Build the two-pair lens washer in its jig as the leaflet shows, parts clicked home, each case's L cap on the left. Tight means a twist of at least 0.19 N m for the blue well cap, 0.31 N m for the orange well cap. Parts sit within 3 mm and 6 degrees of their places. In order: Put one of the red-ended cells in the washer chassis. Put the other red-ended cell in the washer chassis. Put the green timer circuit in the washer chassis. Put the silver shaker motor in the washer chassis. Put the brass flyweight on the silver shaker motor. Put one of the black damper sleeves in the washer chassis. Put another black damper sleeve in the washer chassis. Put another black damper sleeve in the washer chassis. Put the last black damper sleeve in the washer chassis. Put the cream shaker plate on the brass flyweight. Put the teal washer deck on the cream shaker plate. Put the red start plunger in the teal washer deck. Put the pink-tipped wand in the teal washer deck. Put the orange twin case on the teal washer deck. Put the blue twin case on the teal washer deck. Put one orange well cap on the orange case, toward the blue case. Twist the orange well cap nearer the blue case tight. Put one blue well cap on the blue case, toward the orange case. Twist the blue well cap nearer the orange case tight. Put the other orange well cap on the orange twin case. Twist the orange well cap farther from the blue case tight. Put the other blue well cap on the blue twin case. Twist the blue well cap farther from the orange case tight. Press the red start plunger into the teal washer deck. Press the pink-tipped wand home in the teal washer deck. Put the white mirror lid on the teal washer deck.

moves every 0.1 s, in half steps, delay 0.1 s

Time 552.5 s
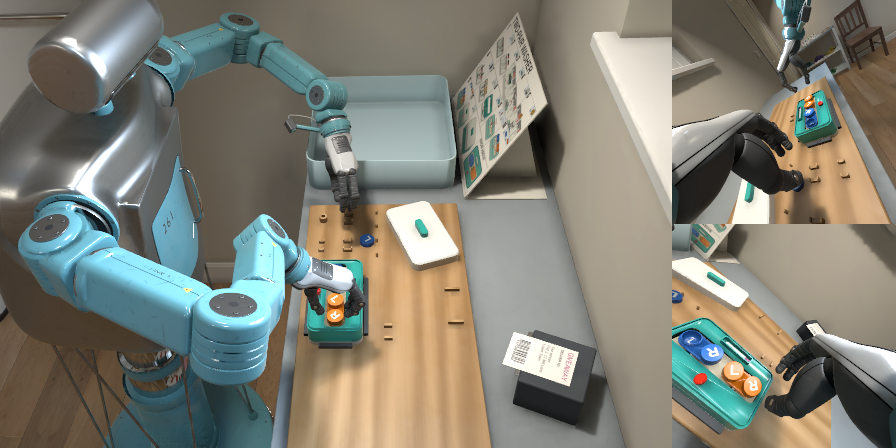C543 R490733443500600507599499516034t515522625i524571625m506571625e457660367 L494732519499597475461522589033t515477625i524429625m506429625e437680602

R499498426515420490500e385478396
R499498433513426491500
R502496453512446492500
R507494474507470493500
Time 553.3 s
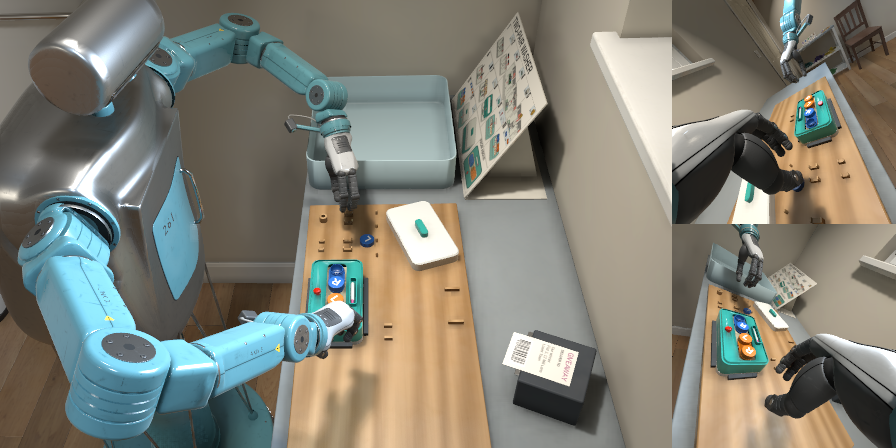C543 R490733426501598520569485571034t515523625i524571625m506571625e437649352 L494732519499597476461522589033t515477625i524429625m506429625e437680602

R504500488502486496500e483526485
R501500487502484496500e474544479
R498502487502484499500
R500498486503484498500
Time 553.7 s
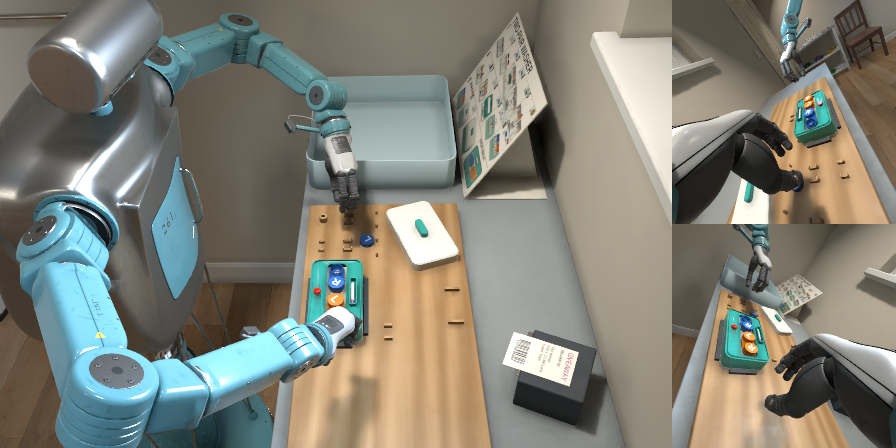C543 R491732423501598521561483578033t515523625i524571625m506571625e433656348 L494732519499597476461522590033t515477625i524429625m506429625e437680602

R499500481504478495500
R499500474504472492500
R500498478504478492500
R501498490502490496500
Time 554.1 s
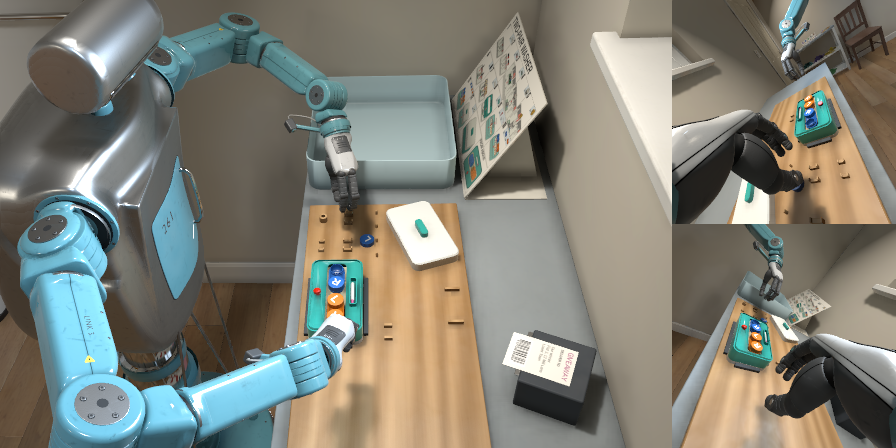C543 R491732419501597525546478586033t515523625i524571625m506571625e429664346 L494732519499597476461522590033t515477625i524429625m506429625e437680602

hold
hold
hold
hold
Le503490501
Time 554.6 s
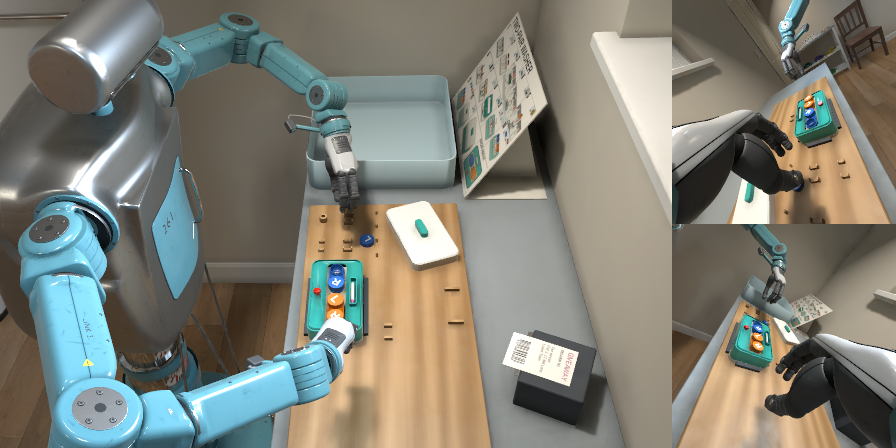C543 R491732418501597525545477586033t515523625i524571625m506571625e428664346 L494732519499597476461522590033t515477625i524429625m506429625e437680602

Le506482501
Le507482500
Le506482501
hold
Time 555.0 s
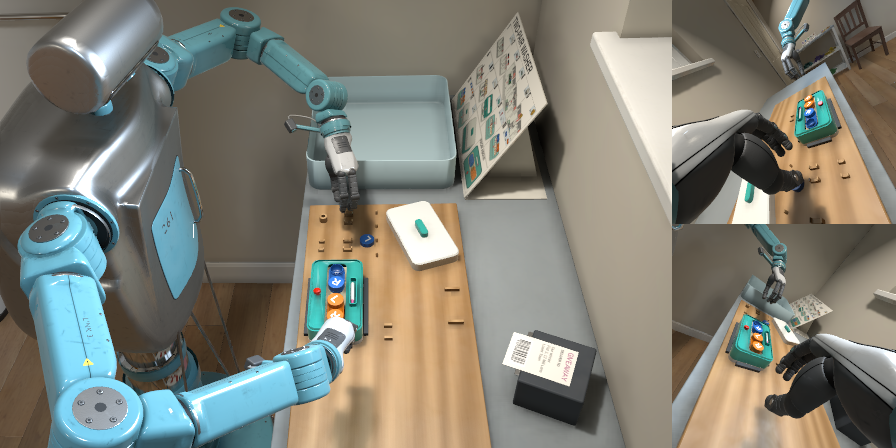C543 R491732419501597525545478586033t515523625i524571625m506571625e429664346 L494732519499597476461522590033t515477625i524429625m506429625e439676602

hold
L518510495508496502500
L538520489517492501500t500504500i500496500m500497500
L554526483524490501500
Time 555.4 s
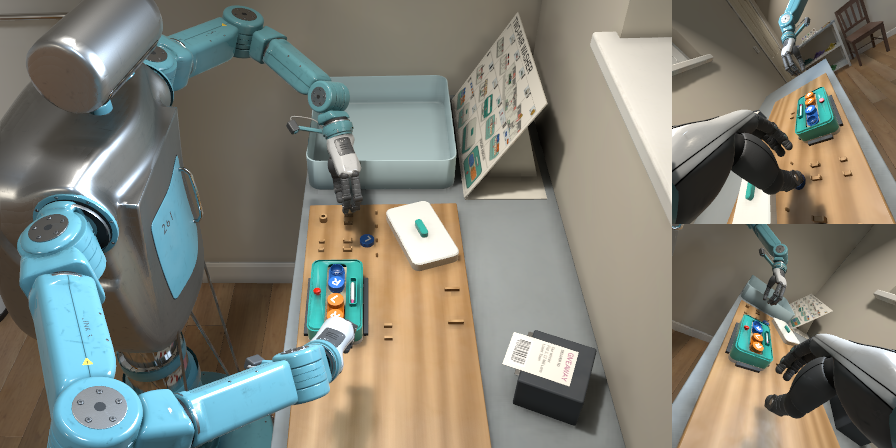C543 R491732419501597525545478586033t515523625i524571625m506571625e429664346 L498734518499598481459517590034t515478625i524429625m506428625e443677600

L558526483529490500500
L549522484525492498500i500499500e554494462
L535516488518494498500
L518508495509496499500
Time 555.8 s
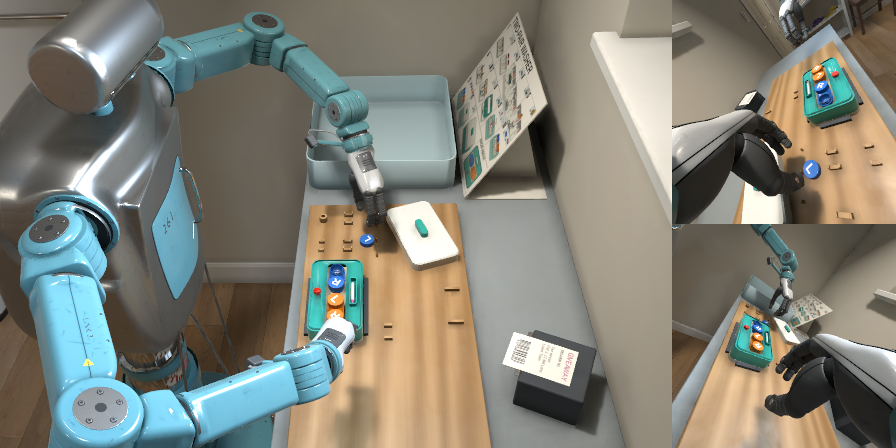C543 R491732418501597525545478586033t515523625i524571625m506571625e429664346 L509739515500600499453501588040t515481625i524426625m506426625e454676592

hold
hold
hold
hold
L491524497
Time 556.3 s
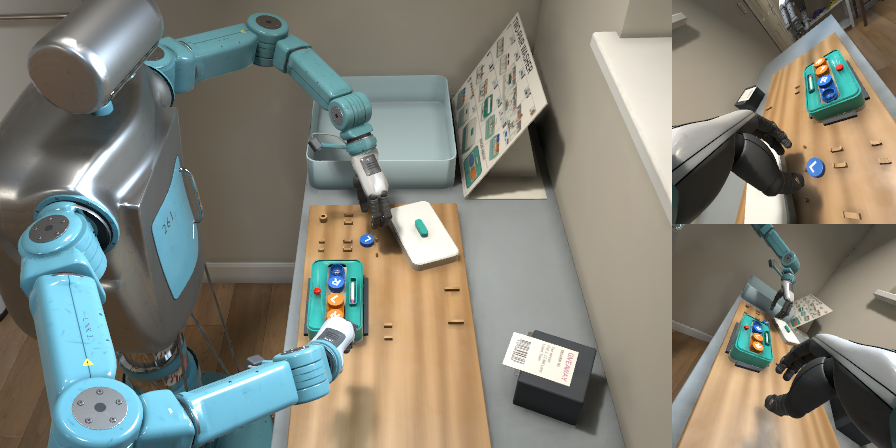C543 R491732419501597525545478586033t515523625i524571625m506571625e428664346 L509740515500600500453500588040t515481625i524426625m506426625e455676591

L484548494
L487560494
L493558497
L497546499
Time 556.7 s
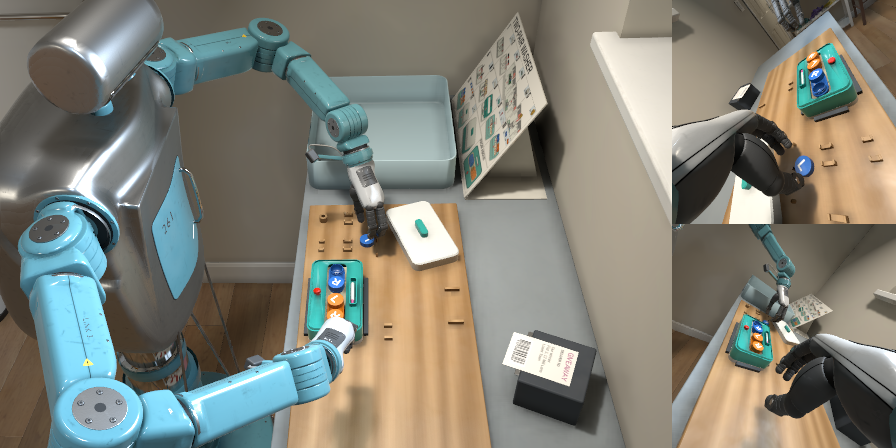C543 R491732419501597525545478586033t515523625i524571625m506571625e428664346 L507749514500600500453500588040t515481625i524426625m506426625e455681590

L500530500
L500516500
hold
hold
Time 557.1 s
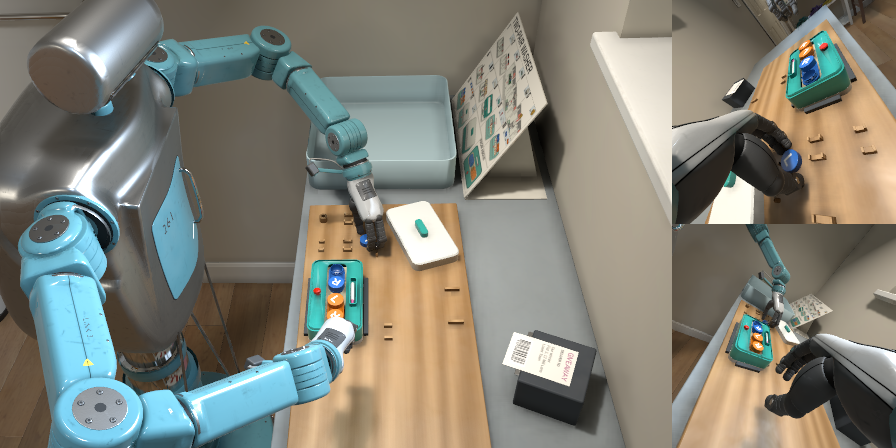C543 R491732419501597525545478586033t515523625i524571625m506571625e428664346 L507755514500600500453500588040t515481624i524426625m506426625e455683589

Lt500494500i500505500m500505500
hold
Li500505500m500505500
Lt500494500i500505500m500505500
Li500505500m500505500
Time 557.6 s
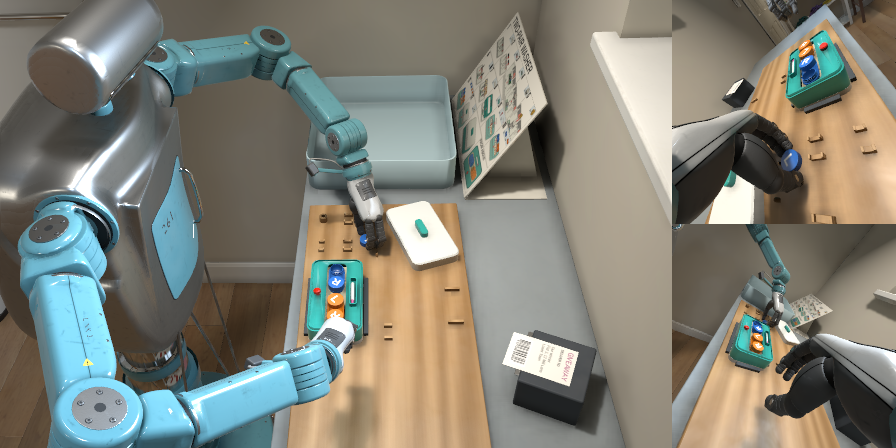C543 R491732419501597525545478586033t515523625i524571625m506571625e429664346 L507755514500600500453500588031t515477625i524431625m506431625e455683589

Lt500494500i500505500m500505500
Lt500498500i500501500m500501500
Lt500491498i500503499m500502499
Lt501485496i499505498m500505497
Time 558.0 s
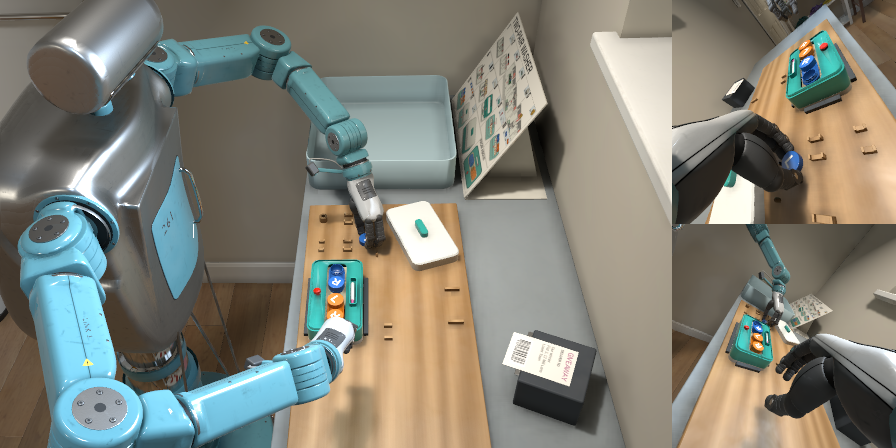C543 R491732419501597525545478586033t515523625i524571625m506571625e429664346 L507755514500600500453500588027t515476625i524434626m506434626e455683589

Lt501481495i499508498m500507497
Lt501483495
Li499509498m499508498
Lm499508497
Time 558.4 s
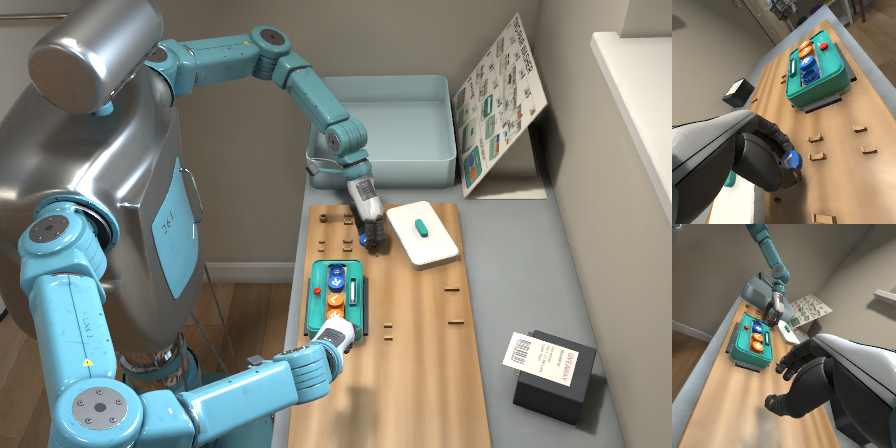C543 R491732419501597525545478586033t515523625i524571625m506571625e429664346 L507755514500600500453500588024t515473624i524434626m506434625e455683589

hold
hold
L500482500
L500460500500498500500
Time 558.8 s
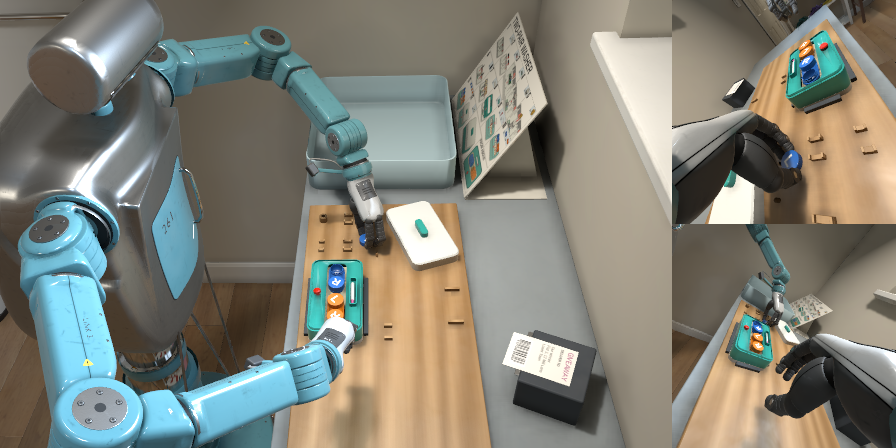C543 R491732419501597525545478586033t515523625i524571625m506571625e428664346 L507754514500600500453500588024t515473624i524434626m506435625e454683590

L499432496500490500500
L494422487501478502500
L487444477501458502500
L483478468500440500500
